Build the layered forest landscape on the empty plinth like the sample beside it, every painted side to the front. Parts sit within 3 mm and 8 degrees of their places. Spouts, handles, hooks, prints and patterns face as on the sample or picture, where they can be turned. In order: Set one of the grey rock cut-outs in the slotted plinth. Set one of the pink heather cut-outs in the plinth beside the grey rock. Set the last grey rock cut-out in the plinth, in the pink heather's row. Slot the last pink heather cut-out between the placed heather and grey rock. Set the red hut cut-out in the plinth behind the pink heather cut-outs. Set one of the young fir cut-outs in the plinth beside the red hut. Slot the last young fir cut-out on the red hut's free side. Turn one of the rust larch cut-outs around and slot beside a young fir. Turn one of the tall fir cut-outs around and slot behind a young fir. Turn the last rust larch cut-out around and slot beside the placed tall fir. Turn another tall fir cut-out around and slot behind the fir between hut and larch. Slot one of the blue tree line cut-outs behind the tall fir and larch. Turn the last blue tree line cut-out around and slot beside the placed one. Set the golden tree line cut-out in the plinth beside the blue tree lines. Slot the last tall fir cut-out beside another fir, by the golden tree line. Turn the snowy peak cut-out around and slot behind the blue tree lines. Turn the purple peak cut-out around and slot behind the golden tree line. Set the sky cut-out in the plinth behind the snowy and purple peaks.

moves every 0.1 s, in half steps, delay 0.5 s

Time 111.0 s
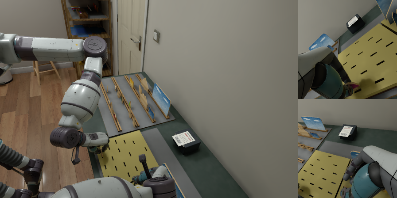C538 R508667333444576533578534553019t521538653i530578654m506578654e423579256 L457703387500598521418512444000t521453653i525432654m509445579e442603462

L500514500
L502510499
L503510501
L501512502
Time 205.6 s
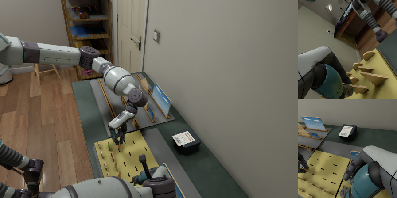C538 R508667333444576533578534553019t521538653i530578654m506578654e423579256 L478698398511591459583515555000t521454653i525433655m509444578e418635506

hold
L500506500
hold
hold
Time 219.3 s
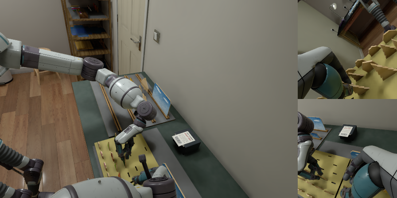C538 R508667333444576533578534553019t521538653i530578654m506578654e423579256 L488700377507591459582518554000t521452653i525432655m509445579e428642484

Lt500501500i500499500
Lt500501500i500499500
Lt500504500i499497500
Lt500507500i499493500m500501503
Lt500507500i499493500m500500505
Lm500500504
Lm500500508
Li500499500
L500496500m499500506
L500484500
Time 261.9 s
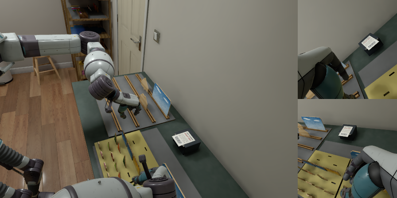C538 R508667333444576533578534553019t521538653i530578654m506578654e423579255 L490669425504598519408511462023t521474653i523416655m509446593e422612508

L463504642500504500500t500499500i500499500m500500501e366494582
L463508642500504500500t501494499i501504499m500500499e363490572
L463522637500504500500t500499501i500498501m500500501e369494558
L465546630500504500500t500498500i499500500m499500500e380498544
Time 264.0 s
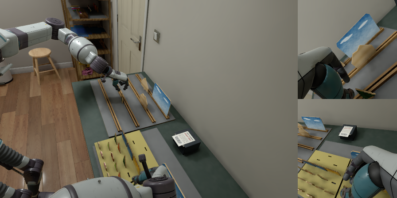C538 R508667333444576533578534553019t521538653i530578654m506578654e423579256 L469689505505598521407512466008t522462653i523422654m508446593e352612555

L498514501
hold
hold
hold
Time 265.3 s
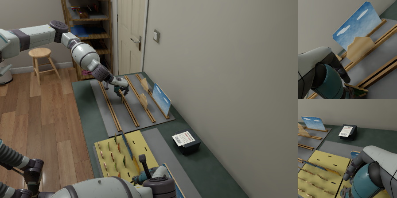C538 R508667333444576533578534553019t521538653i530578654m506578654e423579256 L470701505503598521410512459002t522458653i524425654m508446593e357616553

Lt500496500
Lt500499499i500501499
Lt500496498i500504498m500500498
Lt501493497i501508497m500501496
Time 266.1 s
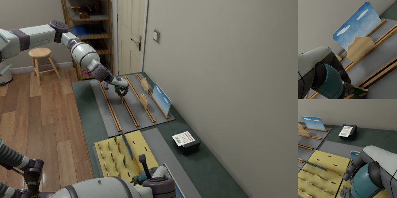C538 R508667333444576533578534553019t521538653i530578654m506578654e423579256 L470701505503598521410512459000t521452653i524429655m508446593e357616553

L502446493m500500496
L505420475500498500500
L508406451m500500496e527476494
L513404421500498500500e557478482
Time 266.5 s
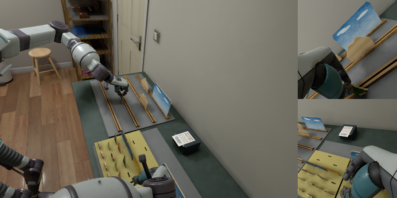C538 R508667333444576533577534553019t521538653i530578654m506578654e423579256 L470701505503598521410512459000t522451653i524430654m509446588e357616553

L521406393500496500500m500499497e585484471
L525426371501496502500e612494457
L527448359501494502500e630498440
L526472356m500499499e633506429
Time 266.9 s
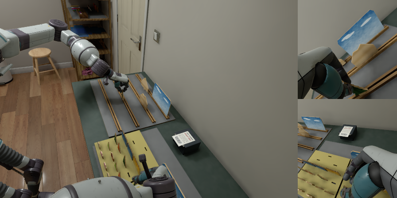C538 R508667333444576533577534553019t521538653i530578654m506578654e423579256 L470689502503598521410512458000t522451653i524430654m509446583e357614554

L526490356501496502500e632512419
L525498358501496502500e628516408
L525500358500494500500e621514399
L524500356500494500500e615514391
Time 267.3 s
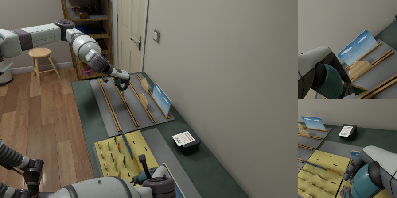C538 R508667333444576533577535553019t521538653i530578654m506578654e423579256 L474672481503598521411512456000t522451653i524430654m509445580e371611549

L527500358e608510382
L526502356500496500500e604476377
L524500356500496500500e600424370
L525496358502496499500e591390361
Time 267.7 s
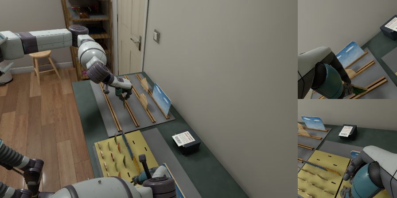C538 R508667333444576533577535553019t521538653i530578654m506578654e423579256 L479669452502598521412511453000t522451653i524430654m509444579e398613533

L523498359500496500500e576388353
L525498358499496498500e561402347
L525500360499496498500e549438348
L526508362498496501500e539486358
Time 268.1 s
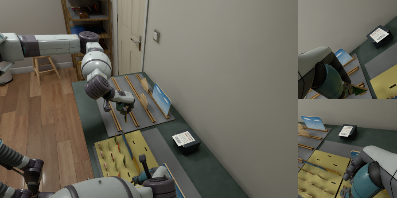C538 R508667333444576533577535553019t521538653i530578654m506578654e423579256 L484670423501598521414511450000t522451653i524430654m509444579e420613510

L523524367498496501500e531522365
L520548383500496500500e523540378
L515572407499498498500e515554399
L510586438e508560431
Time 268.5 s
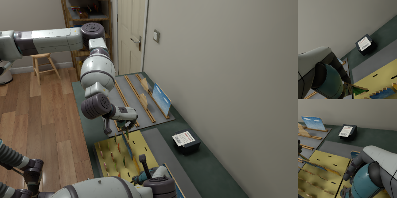C538 R508667333444576533577535553019t521538653i530578654m506578654e423578256 L489670394501598522416512448000t522451653i524430654m509444579e436592480

L507586469497500499500e503556461
L503568491
L501544502
L499520503499500498500
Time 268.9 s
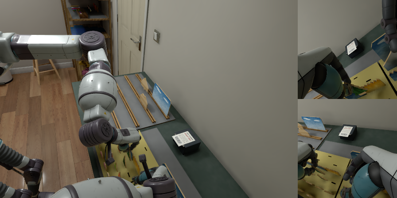C538 R508667333444576533577534553019t521538653i530578654m506578654e423578256 L494676369499597522418512445000t522451653i524430654m509444579e443593452

L501506502
L500502500
hold
hold
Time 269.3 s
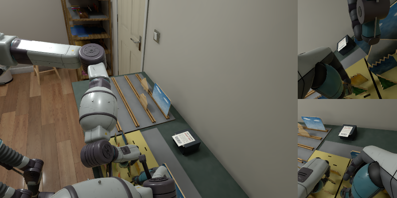C538 R508667333444576533578534553019t521538653i530578654m506578654e423578256 L495691362499598522418511444000t522451653i524430654m509444579e444604441

L499506503498502501500
L496512501497502503500
L496514501
L500510500
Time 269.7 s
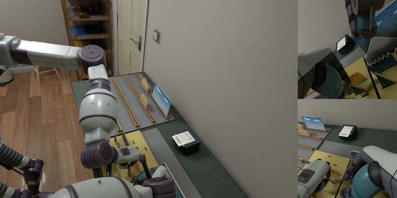C538 R508667333444576533578534553019t521538653i530578654m506578654e423578256 L495693362500598522418512444000t522451653i524430654m509444579e444605441

L502510499
L500512500
L500516500
L500518500
hold
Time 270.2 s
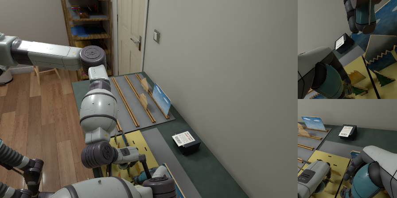C538 R508667333444576533578534553019t521538653i530578654m506578654e423579256 L494695362499598520417510445000t522451653i524430654m509444579e444607442

hold
hold
L500502500t501496499i501504499
Lt500499500i500501500
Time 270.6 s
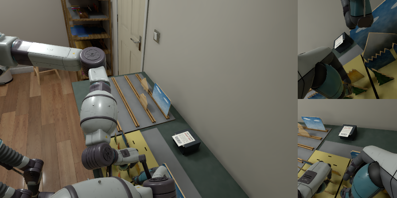C538 R508667333444576533578534553019t521538653i530578654m506578654e423578256 L494697362498598520417510445000t522451653i524430654m509444579e444609441

Lt500501500i500499500
hold
Lt500501500i500499500
Lt500501500
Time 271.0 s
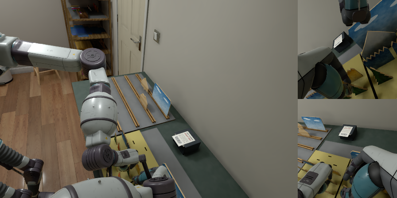C538 R508667333444576533578534553019t521538653i530578654m506578654e423578256 L494699362499598520417510445000t522451653i524430654m509444579e444610441

Lt500504500i499497500
Lt500503500
Lt500504500m500500502
Lt500503500i500499500m500502508
L500490500m500501505e501488502
L500474500t500502500m500503506e501478504
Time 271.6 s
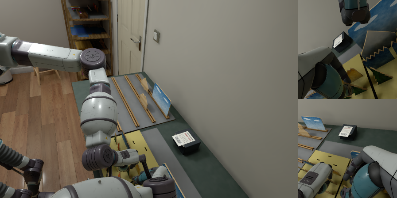C538 R508667333444576533577534553019t521538653i530578654m506578654e423579256 L494699362499598520417510445000t521453653i524428655m509444579e444610441

L500452500i500499500m500502505e502466506
L500432500e501458510
L500418500m500500503e500452513
L500414500m500499502e499452511
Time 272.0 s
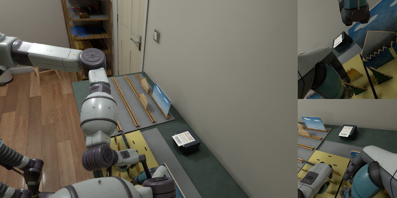C538 R508667333444576533578534553019t521538653i530578654m506578654e423578256 L494699362499598520417510445002t521457653i524426655m509445582e444610441

L500424500500500500500m500499502e499458509
L500440500m500499502e498466507
L500462500m500499502
hold
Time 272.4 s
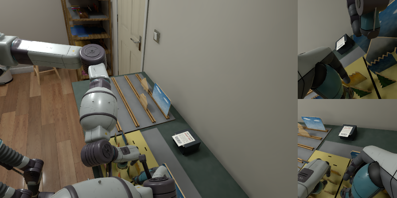C538 R508667333444576533577534553019t521538653i530578654m506578654e423579256 L494690362499598520417510445002t521459653i524425655m509448589e444604442

L500498500
hold
hold
Lt500502501i500497501m500500501
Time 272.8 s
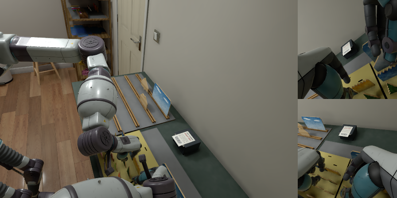C538 R508667333444576533577534553019t521538653i530578654m506578654e423579256 L494676362499598520417511445003t521459653i524425655m509447591e444595444

Lt500513503i500485503m499498513
Lt500530503i502469503m498488538
Lt500545499i504457499m497453555
Lt501537497i506466497m498429544
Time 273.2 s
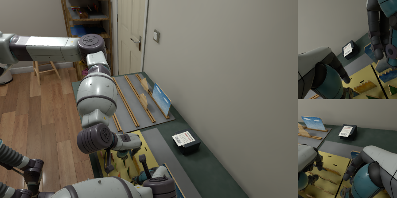C538 R508667333444576533577534553019t521538653i530578654m506578654e423579256 L494673362499598520417510445003t521459653i524425655m509446593e444594444

Lt501526496i504478496m499439521
Lm500468503
Lm500490499
hold
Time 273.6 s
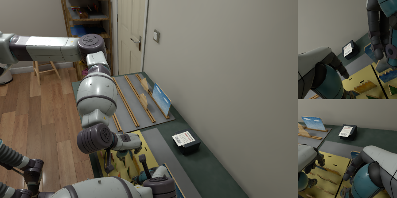C538 R508667333444576533578534553019t521538653i530578654m506578654e423579256 L494673362499598520417510445039t521480656i525401658m507441622e444594444

L501498502t500497501i500504501m500503500
L501496504t500493501i500508501m500507500
L502488514t500490501i500510500m500510500
L501480531t500490501i500510500m500511500
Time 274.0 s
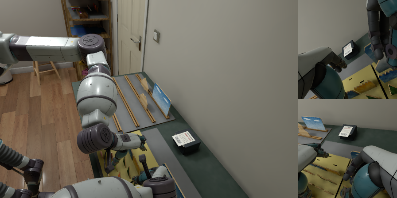C538 R508667333444576533578534553019t521538653i530578654m506578654e423579256 L494673362499598520417510445119t522513652i530371654m505372655e444594444

L504480560503502501500t499490500i500510500m500511500
L507488590t499490500i500510500m500511500e489478579
L512494618503502503500t500490500i500510500m500511500e483478600
L512498632503502503500t500490500i500510500m500510500e476478610
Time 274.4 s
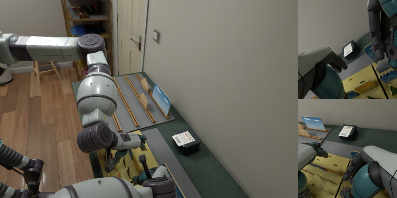C538 R508667333444576533578534553019t521538653i530578654m506578654e423579256 L494672363499598520417510445111t522508653i529378655m506376655e444594445

L512500639504502505500t500490500i500511500m500510500e469486616
L513498641503502503500t500491500i500511500m500511500e463488616
L513500641505502503500t500491500i500511500m500511500e458492614
L512500639505504503500t500491500i500511500m500511500e454488607
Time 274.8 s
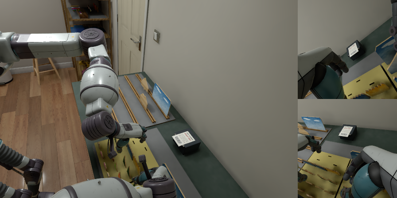C538 R508667333444576533578534553019t521538653i530578654m506578654e423579256 L496669376499598521417511446084t521495653i529391655m506390654e442591455

L512500639506504505500t500491500i501511500m500511500e450490602
L513500641t500490500i501511500m500511500e445490599
L513500641503502503500t500489500i500506500m500505500e441492594
L513500641505502503500t500489500i500505500m500505500e438494591
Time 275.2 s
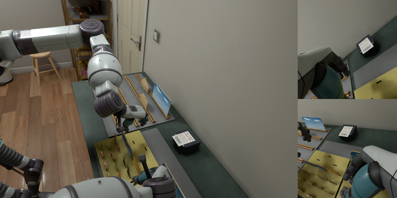C538 R508667333444576533578534553019t521538653i530578654m506578654e423579256 L498669405497597524415510448059t521484654i529405655m506404655e436587478

L512500639505502503500t500498499i500504499m500502499e440498582
L510502639505502503500t500496498i500505498m500505499e437500579
L513498641504502501500t500498500i499500500m500502500e433498575
L513500641503502501500t500498500i500499500m500499500e434500569
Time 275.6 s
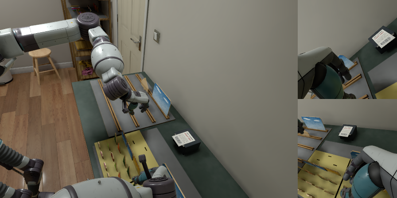C538 R508667333444576533578534553019t521538653i530578654m506578654e423579255 L500669433495596527414510450033t521472654i530419655m506417655e426585499

L511504641503504503500t500496500i500502500m500499500e434506565
L514496640505504503500t500500501i500499500e436504558
L510500639t500499500i500499500e442506550
L512502639504502501500t500496499i500501500m500502500e445506544
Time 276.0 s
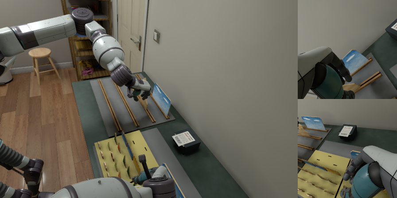C538 R508667333444576533578534553019t521538653i530578654m506578654e423579256 L503669462494595530413509452021t521465652i530424654m506422654e414585516

L512500639504502501500t500499500i500499501m500501501e444508543
L512500639505504503500e449510537
L513500641i500498500e457510530
L513500641504502501500t500501500e462506525
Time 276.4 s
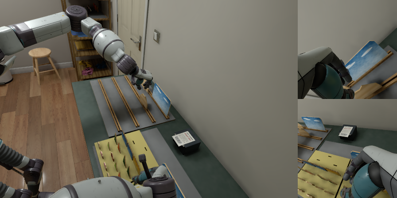C538 R508667333444576533578534553019t521538653i530578654m506578654e423578256 L505669490492594532412509454020t521463653i530424654m506421654e401585529

L510516633504502501500e471514520
L509534623504504501500e481520514
L508554600504504501500
L506562572
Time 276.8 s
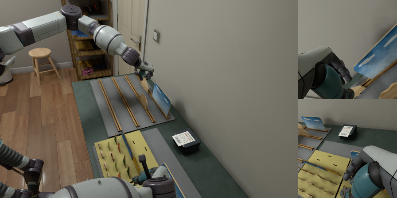C538 R508667333444576533578534553019t521538653i530578654m506578654e423579255 L508669519491593535411508456019t521462653i530422655m506422655e390587538

L506556538
L503538516
L503518501
hold
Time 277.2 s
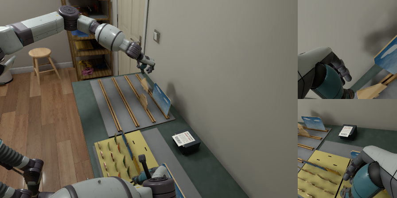C538 R508667333444576533578534553019t521538653i530578654m506578654e423579256 L510673545490592537410508458020t521462653i530422654m506422655e384589542

hold
hold
hold
L499522496
